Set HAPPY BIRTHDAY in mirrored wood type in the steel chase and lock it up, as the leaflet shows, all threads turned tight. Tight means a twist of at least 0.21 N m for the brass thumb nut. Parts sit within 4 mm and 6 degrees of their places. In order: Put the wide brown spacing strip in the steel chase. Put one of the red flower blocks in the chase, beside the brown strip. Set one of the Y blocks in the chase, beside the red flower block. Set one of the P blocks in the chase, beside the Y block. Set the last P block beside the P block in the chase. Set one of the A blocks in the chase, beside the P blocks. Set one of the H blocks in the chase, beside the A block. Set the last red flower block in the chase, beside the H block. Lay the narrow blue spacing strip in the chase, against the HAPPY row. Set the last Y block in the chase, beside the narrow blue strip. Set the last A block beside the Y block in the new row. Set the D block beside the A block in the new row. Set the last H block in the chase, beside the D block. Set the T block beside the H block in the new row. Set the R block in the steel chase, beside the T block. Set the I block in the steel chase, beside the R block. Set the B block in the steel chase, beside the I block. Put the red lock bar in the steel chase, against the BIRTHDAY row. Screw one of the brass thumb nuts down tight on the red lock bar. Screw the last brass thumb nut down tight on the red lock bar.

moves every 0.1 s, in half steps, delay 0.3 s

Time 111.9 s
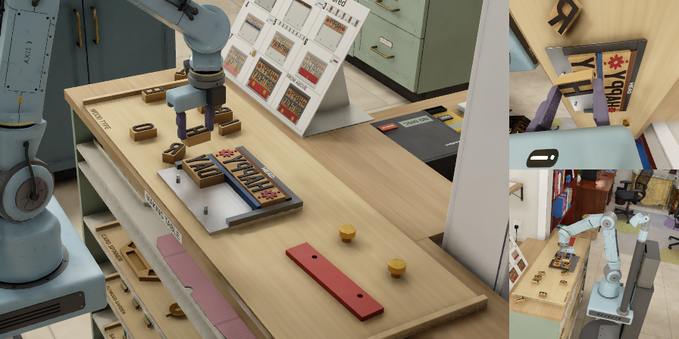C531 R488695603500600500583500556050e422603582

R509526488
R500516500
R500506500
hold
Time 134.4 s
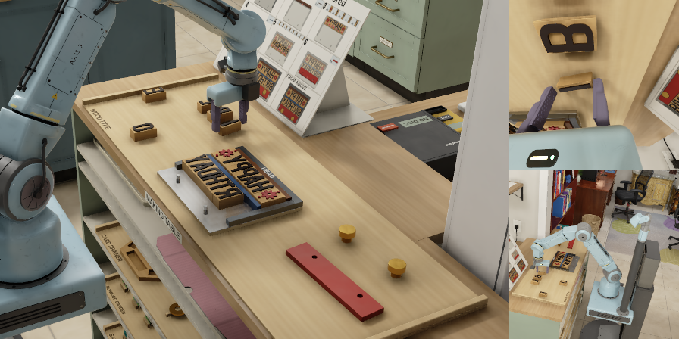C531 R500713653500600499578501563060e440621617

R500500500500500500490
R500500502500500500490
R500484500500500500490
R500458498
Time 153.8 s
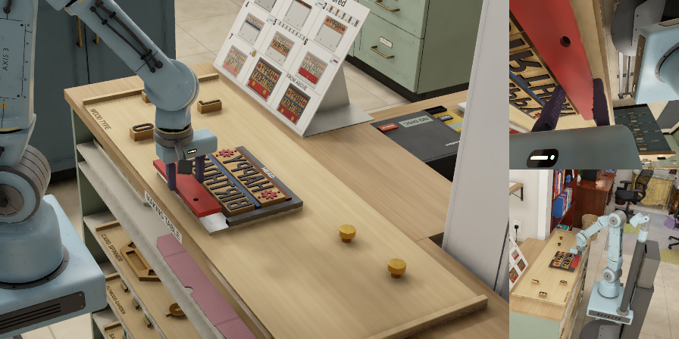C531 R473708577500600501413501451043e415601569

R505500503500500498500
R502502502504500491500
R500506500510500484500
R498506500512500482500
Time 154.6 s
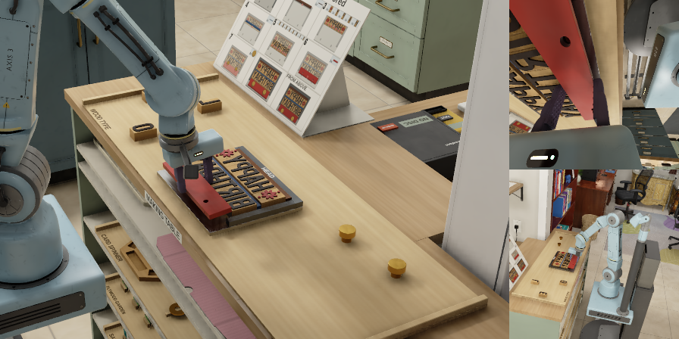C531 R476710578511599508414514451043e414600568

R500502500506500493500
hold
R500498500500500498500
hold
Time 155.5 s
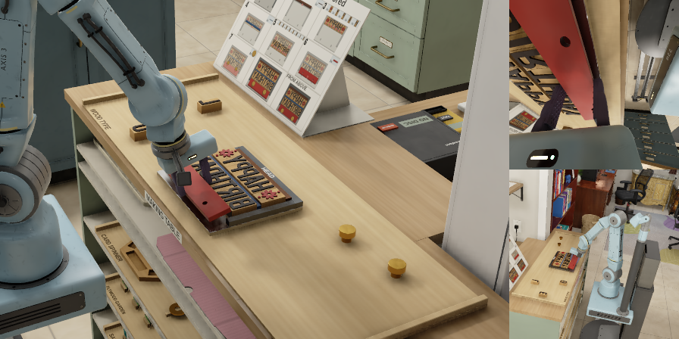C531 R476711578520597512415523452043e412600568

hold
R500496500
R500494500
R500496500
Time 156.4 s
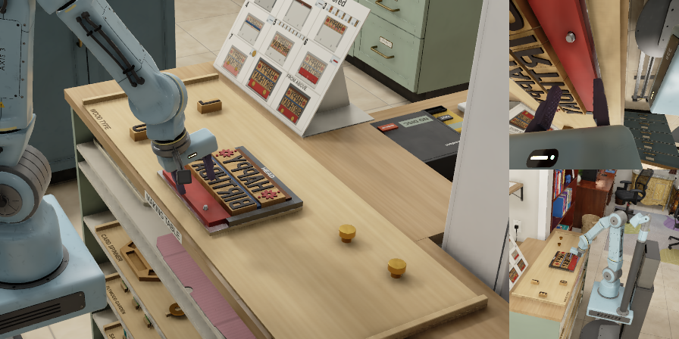C531 R476710578520597512415523452051e411600568

R509470496
R523460491500502502500
R554462479499508506500
R587470468498512510500
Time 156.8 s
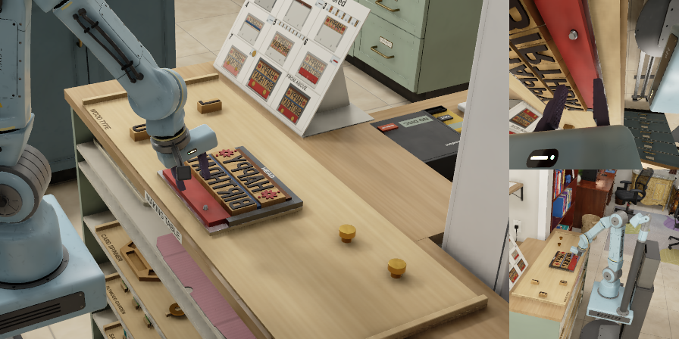C531 R477706578520597512415523452041e408600568

R607480460497516512500
R612486457496518509500
R612492455496516509500
R612496455495516511500
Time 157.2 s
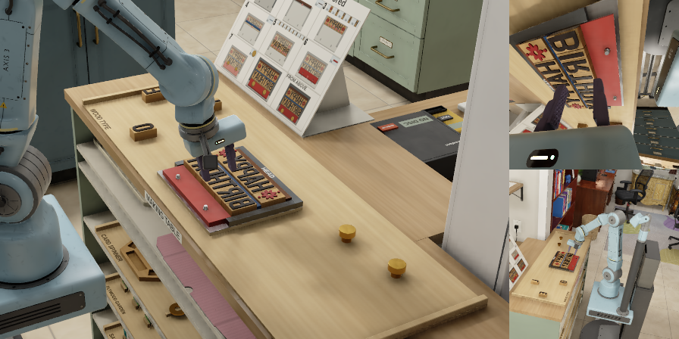C531 R494699571514599509410517460041e420601567

R612500455495518511500
R612504457494518509500
R607510458494516509500
R600514462496514507500
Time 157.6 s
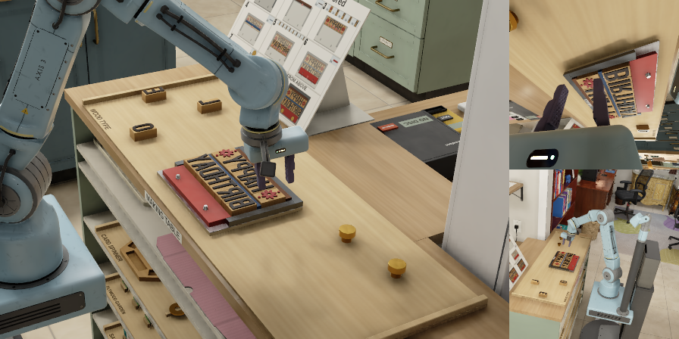C531 R519698561507600505404508471041e443609564

R583522469497512505500
R561528474497508503500
R534528487498504502500
R509522496
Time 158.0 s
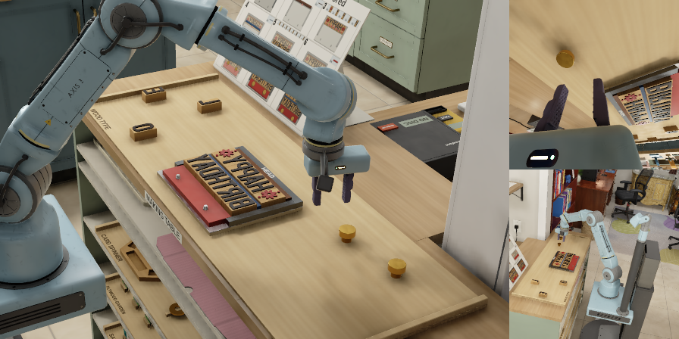C531 R539700554501600501402501481041e460619562

R500514502
hold
hold
R500500500
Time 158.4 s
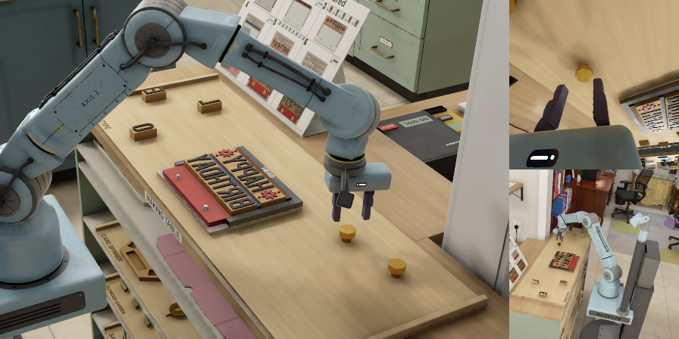C531 R545706551500600500401500484041e469626561

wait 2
R498512500
R498524500
R500526500
R500518500
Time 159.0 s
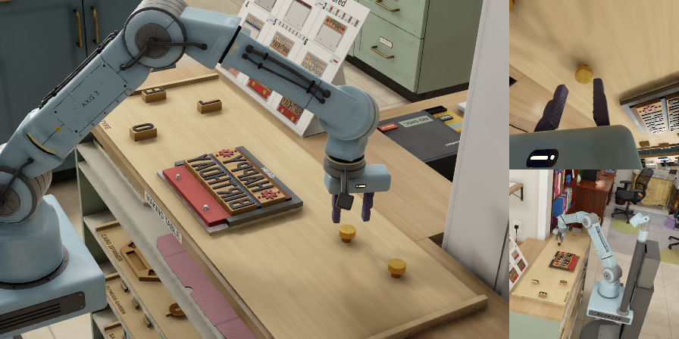C531 R545706551500600500401500484041e469626561

R500512500
R502510500
R502508500
R502506500
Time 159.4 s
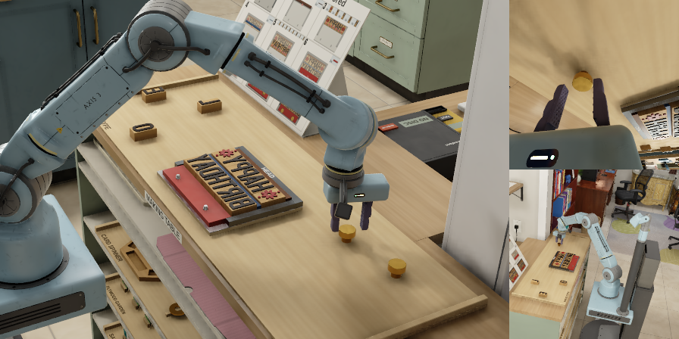C531 R544711551500600500401500484041e471627561

hold
hold
hold
R500500500500500500460
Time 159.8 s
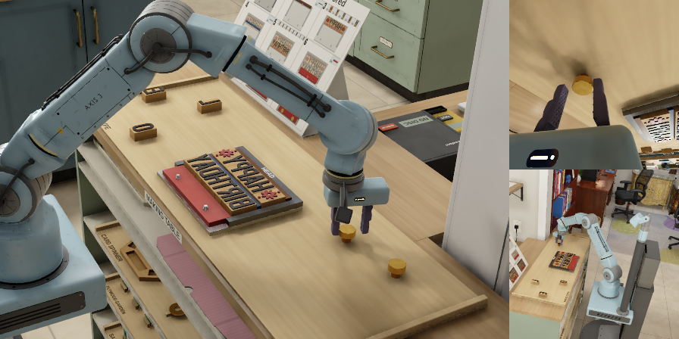C531 R545713551500600500401500484041e471628561

hold
hold
hold
hold
hold
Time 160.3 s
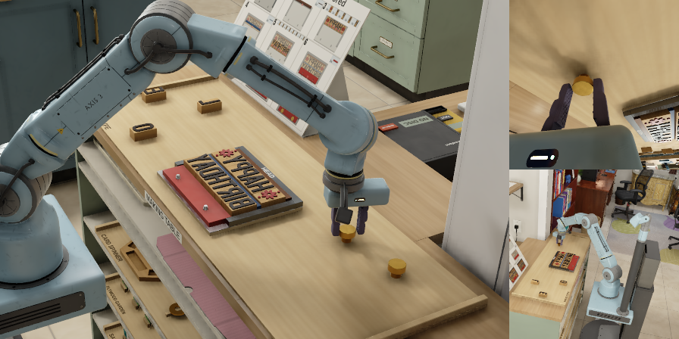C531 R545712551500600500401500484029e471628561

R500496500
R500476500
R493452503500498500500
R463440519500488500500
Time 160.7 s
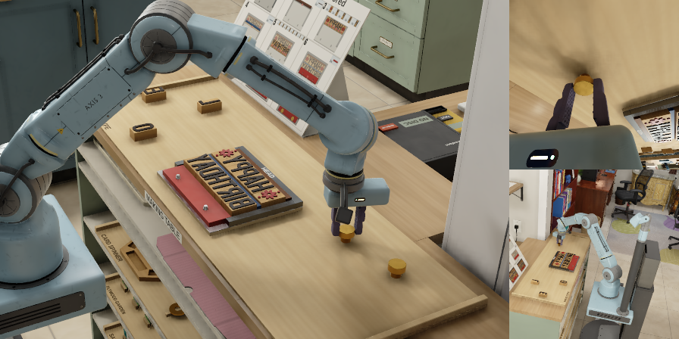C531 R545712551500600500401500484028e471628561

R431442536500474500500
R408456548500464500500
R399472552500458500500
R392480556500454500500
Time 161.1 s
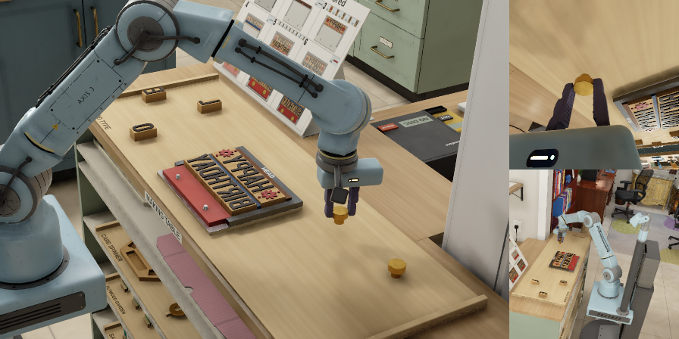C531 R539702554500600500403500477028e466623562

R389486558502454500500
R391492558502454500500
R389494558500452502500
R389498558500452502500
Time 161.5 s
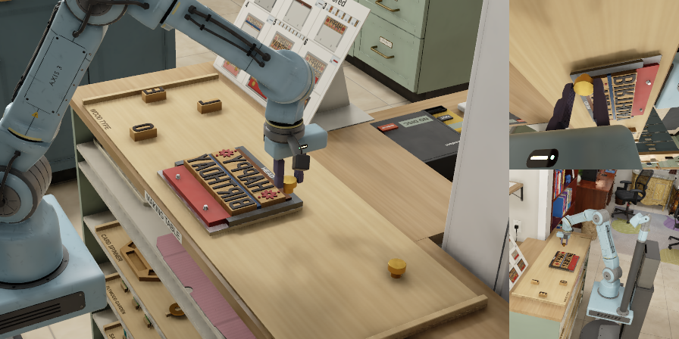C531 R517696566501600500415501448028e446610565

R392502554502454500500
R396508553502456500500
R401512552500460500500
R419520542500470500500
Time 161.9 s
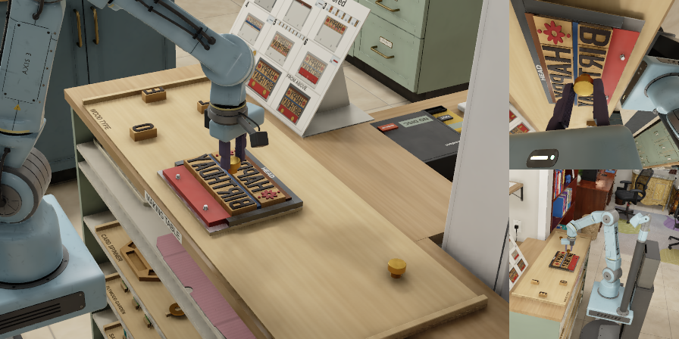C531 R490696580501600500442501418028e421602568

R440526530500478500500
R468526518502488502500
R490522506
R500516500
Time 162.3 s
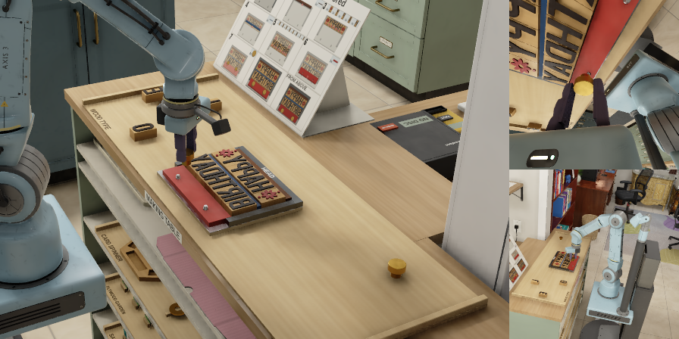C531 R472700589501600500464500407028e409600570

hold
R500500500
hold
hold
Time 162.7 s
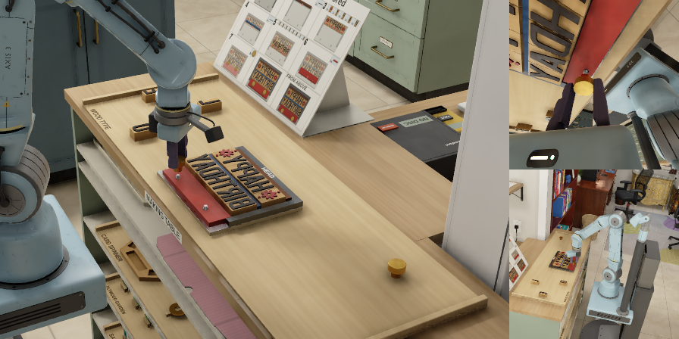C531 R471704590500600501465501406028e411600570

R500506500
R502512502500500502500
R502514502
R502510500
R500508500
R498510500500506500500
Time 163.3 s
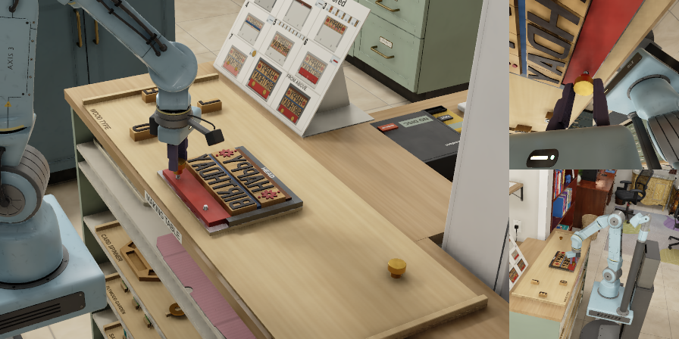C531 R471705590499600501465500406028e413600570

R495506503500540500500
R493506505500576500500
R492506507500590500500
R492506508500592500500
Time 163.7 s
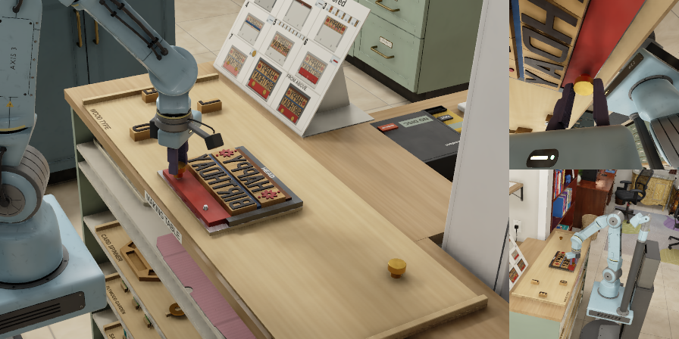C531 R470707590499600501453500411028e414600570

R494506509500594500500
R496504509502592500500
R498504510502592500500
R500504510500592500500
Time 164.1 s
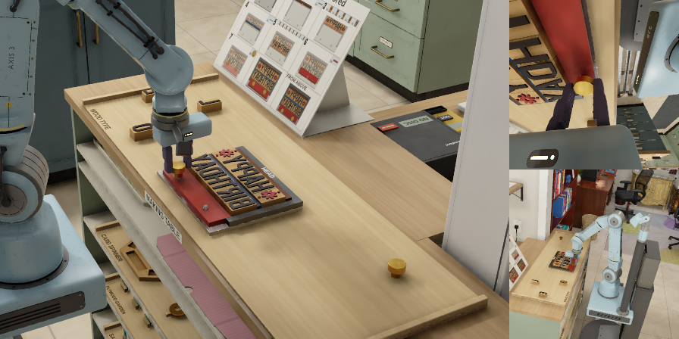C531 R469707592500600501408500462028e413600571

R502504511500592500500
R504504511500592500500
R506502510500592500500
R506502510500594498500
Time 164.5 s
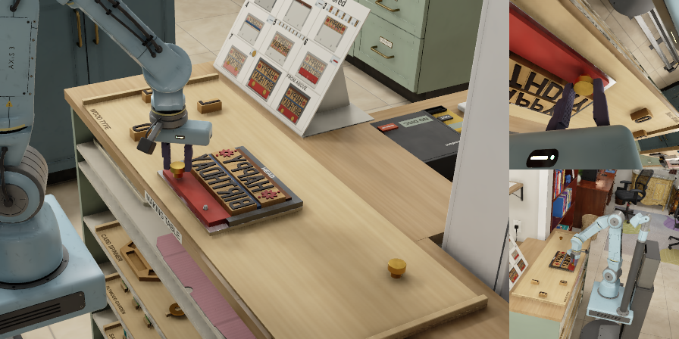C531 R468707594501600502405500530028e413600571

R508502508500594498500
R509502506500592500500
R509500504500592500500
R512500503500596500500
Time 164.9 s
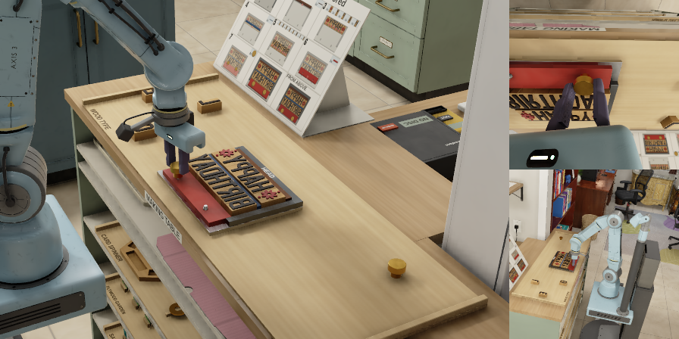C531 R470707596502600501447500585028e414600572

R512500501500596500500
R511500498500598500500
R511500496500600500500
R510498494500600500500
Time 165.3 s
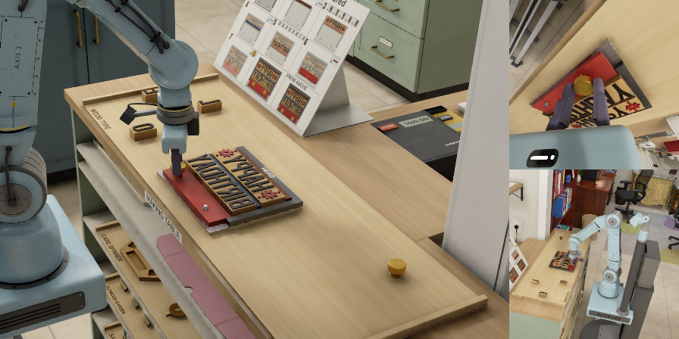C531 R472707597503600500506500600028e415601572

R510498492500600500500
R508498492500602500500
R506498489500604498500
R503498488500604498500
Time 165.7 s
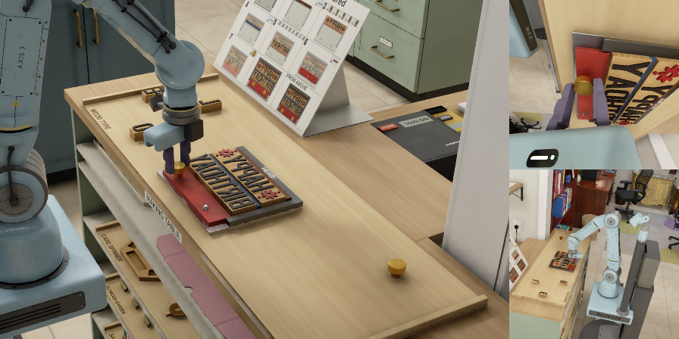C531 R475707596502600498579500561028e418601573

R501498488500604498500
R499498487500604498500
R496498489500604498500
R494498490500604498500
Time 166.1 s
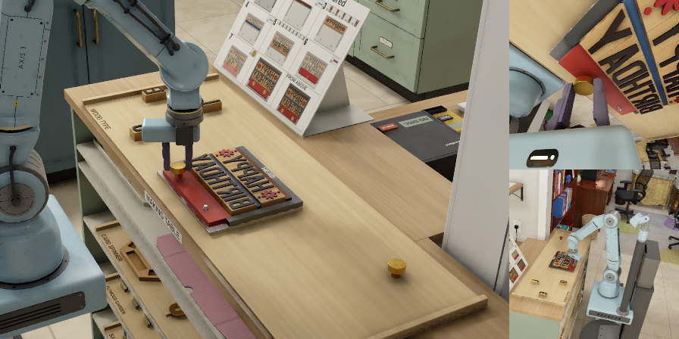C531 R475707593500600498599500486028e418601574

R492498490500604498500
R493498494500576498500
R497498497500534498500
R500498500
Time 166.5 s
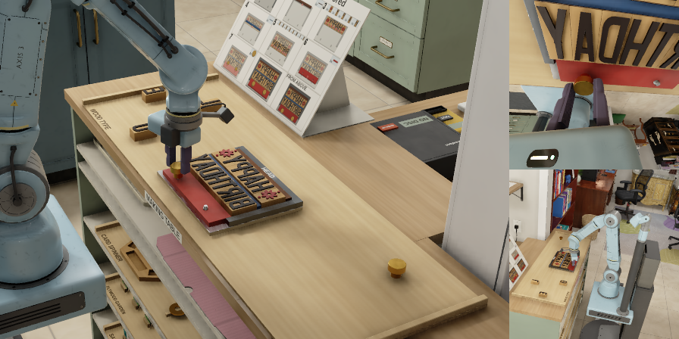C531 R474707590499600499560500420028e417601573

hold
R500498500500500500510
R500498500500500500507
hold
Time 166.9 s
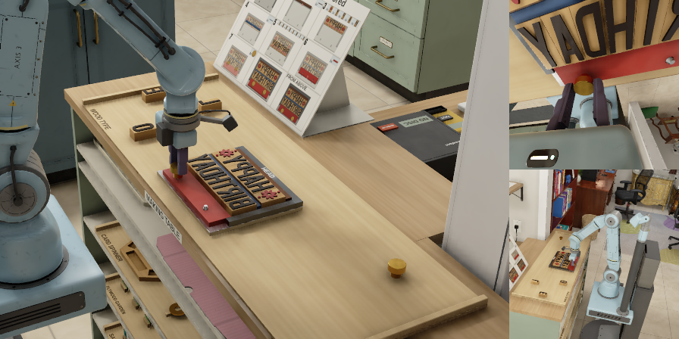C531 R474707590499600499547500412028e417601573

hold
hold
R503500503500474500500
R509500504500434500500
R511500506500408500500
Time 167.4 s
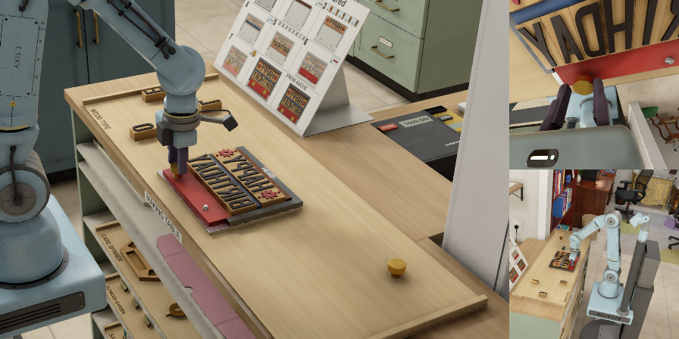C531 R474707590499600499547500412036e417601573

R508500510498398500500
R507498514498396500500
R503500515500396502500
R499500514500396502500
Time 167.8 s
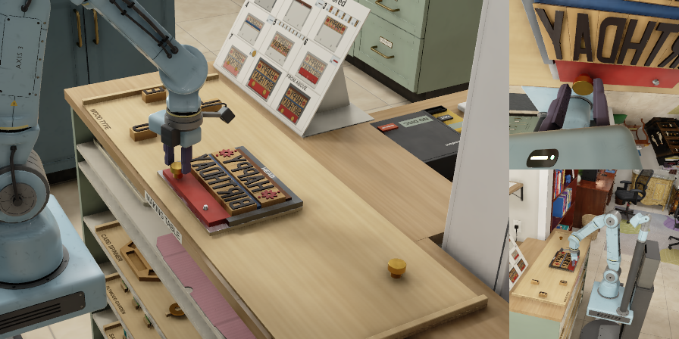C531 R475707591500600499585500447036e418601573

R497500516500396500500
R495500515500396500500
R492500510500398500500
R490500510500400500500
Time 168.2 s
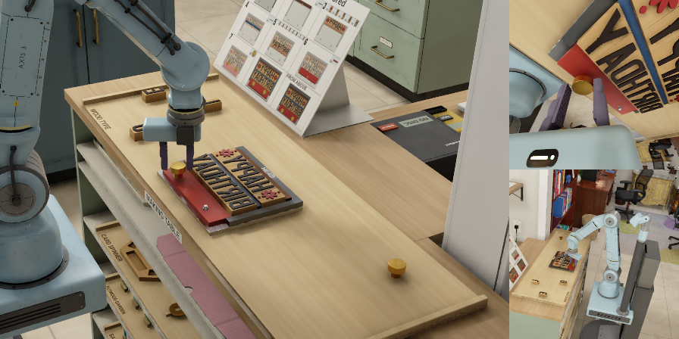C531 R476707594501600498597500524036e418601574

R488500508500402500500
R487500505498402500500
R485500501498402500500
R485500501500402502500
